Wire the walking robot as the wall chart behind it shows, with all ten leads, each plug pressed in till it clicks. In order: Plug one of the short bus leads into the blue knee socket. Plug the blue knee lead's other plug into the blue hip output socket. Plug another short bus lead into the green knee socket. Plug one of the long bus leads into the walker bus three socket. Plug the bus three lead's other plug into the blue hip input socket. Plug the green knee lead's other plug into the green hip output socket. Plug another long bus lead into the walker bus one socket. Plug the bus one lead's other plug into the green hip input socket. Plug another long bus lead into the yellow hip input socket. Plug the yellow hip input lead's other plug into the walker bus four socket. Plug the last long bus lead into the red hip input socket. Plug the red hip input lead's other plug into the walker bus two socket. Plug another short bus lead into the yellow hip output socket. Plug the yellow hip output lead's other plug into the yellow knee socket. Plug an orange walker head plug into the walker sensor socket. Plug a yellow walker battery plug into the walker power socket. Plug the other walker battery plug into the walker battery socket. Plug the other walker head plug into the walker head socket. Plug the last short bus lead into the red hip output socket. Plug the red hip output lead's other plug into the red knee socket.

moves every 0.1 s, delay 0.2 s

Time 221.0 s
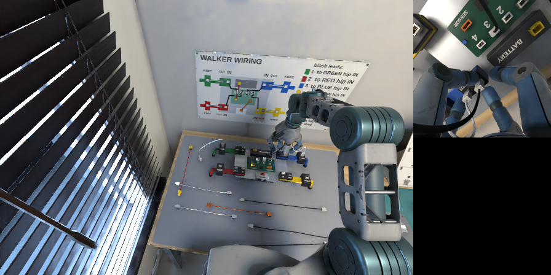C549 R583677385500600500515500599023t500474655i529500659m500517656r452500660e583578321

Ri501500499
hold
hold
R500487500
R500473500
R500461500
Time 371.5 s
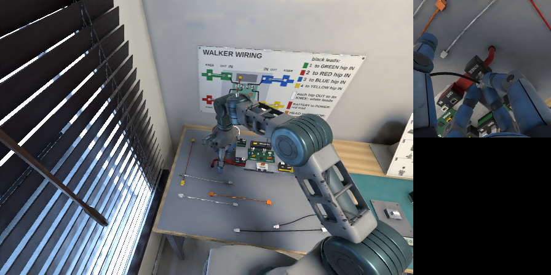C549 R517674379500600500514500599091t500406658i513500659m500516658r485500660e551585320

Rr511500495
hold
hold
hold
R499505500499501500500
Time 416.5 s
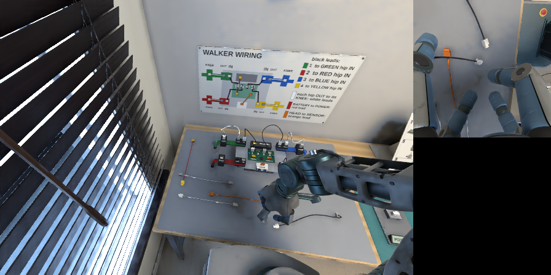C549 R556680313499600499418499442103t500407658i524500658m500529658r476500657e575558274

R500531499
R500526499
R500515501
hold
hold
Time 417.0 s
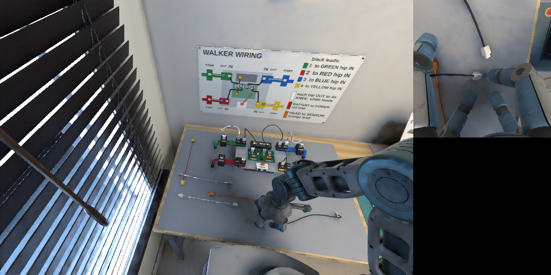C549 R556695313499600499418499442103t500407658i524500658m500529658r476500657e570565285

hold
hold
R501506504501500499500
R502512507
R501513506
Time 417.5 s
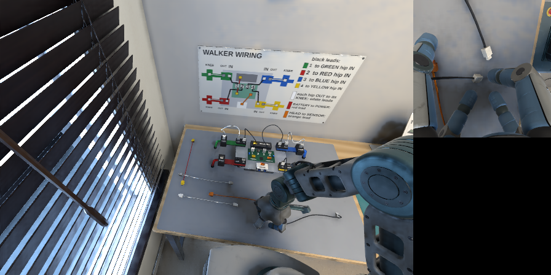C549 R556696314500600500418500442103t500407658i524500658m500529658r476500657e569565286

R500511503
R500507500
hold
hold
hold
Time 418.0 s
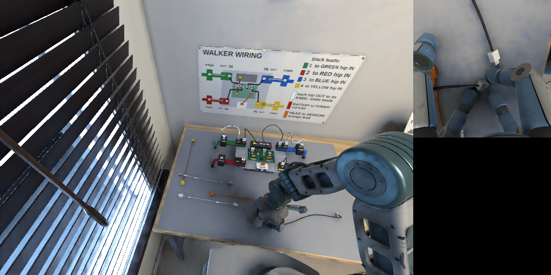C549 R557701316500600500418500442103t500407658i524500658m500529658r476500657e568569290

Ri494500501r506500501
hold
Ri494500501r506500501
Ri494500500r506500500
R499501501500499500500i494500500r506500500
Ri494500500r507500500
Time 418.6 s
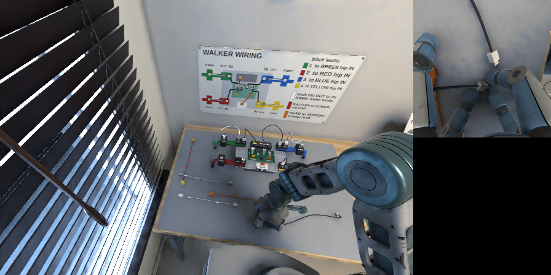C549 R557700315500600500418500442103t500407658i520500659m500529658r482500658e568568290

Ri494500500r506500499
Ri493500500
Ri492500498r504500498
Rr506500498
Rr508500497
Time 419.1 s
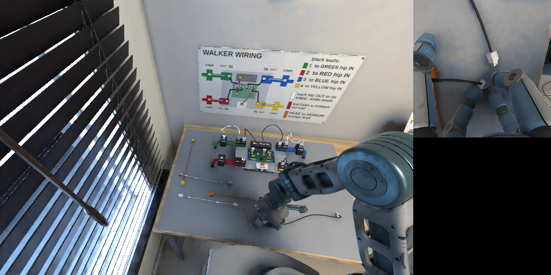C549 R557700315501600499419500442103t500407658i518500662m500529658r488500658e568568290

Rr509500496
Rr509500495
Rr509500495
R499501501501502501500
R499498501501505501500r508500495
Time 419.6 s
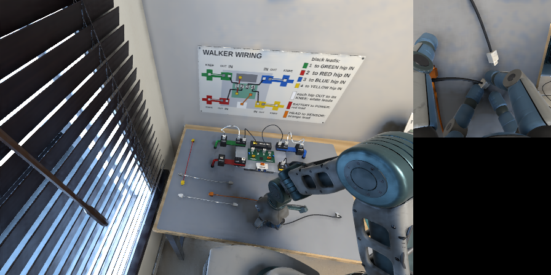C549 R557700315501600499419500442103t500407658i519500662m500529658r491500657e568568290

R500495501501507500500r507500496
R500492500500508500500i492500498r506500496
R500491500500509500500r505500497
R500490500500511500500r504500498
R500485500500515500500r503500498
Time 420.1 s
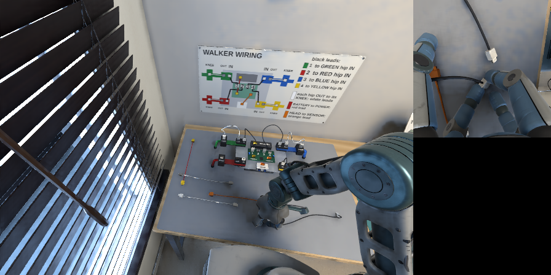C549 R557697316501600500412500452103t500407658i519500663m500529658r491500657e569566287

R500479500500520500500i492500498r503500499
R500476500500523500500e508490478
R500475500500524500500e508490477
R500475500500525501500e508491479
R499475501500525501500e507491480
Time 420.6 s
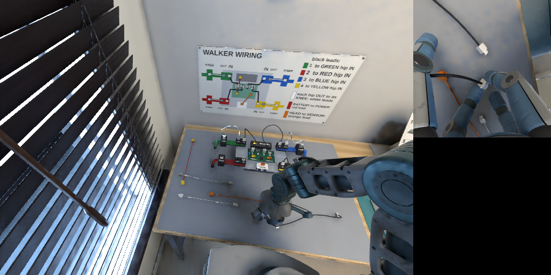C549 R557686315501600500401501488103t500407658i517500663m500529658r489500658e573561278

R500475501500525500500e507491484
R500476503500526500500e508492489
R500481508499526500500
R500486514499527500500
R500491520500526500500
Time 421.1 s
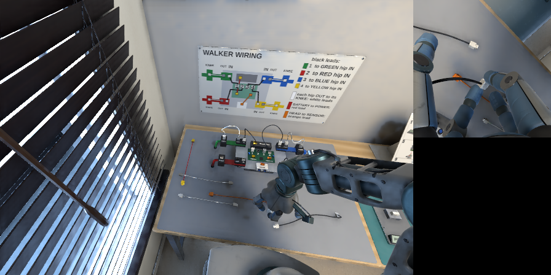C549 R557674316500600501405500530103t500407658i517500663m500529658r489500658e576557270

R501496524500526500500
R502498525500525500500
R502499525500525500500
R501499526501525500500
R501499526501525500500
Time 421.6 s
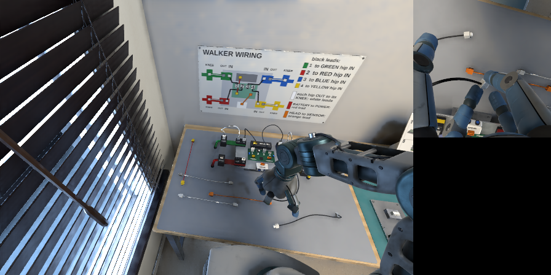C549 R557670328500600500430500571103t500407658i517500663m500529658r489500658e576559277

R501498526501525500500
R501498526500525500500
R501498526500525500500e498510516
R501499526501525500500
R502500526501524500500
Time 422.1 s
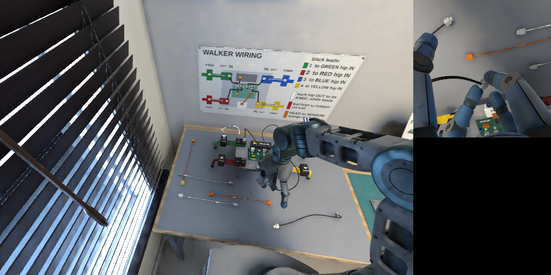C549 R558669343500600499475501597103t500407658i517500663m500529658r489500658e575563286

R502501528501523500500
R502504527500518500500
R502508524501512500500
R503511523501507500500
R503512522
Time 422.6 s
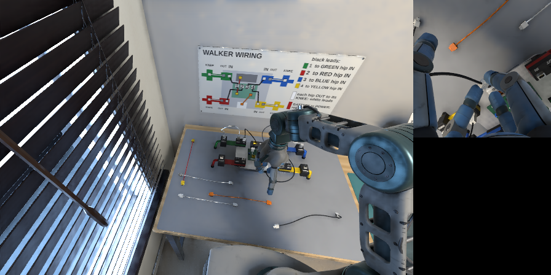C549 R559671357500600500511500599103t500407658i517500663m500529658r489500658e575568298

R502509515500501500500
R501504506
R500500501501500500500
hold
R500500500i497500499r500500499
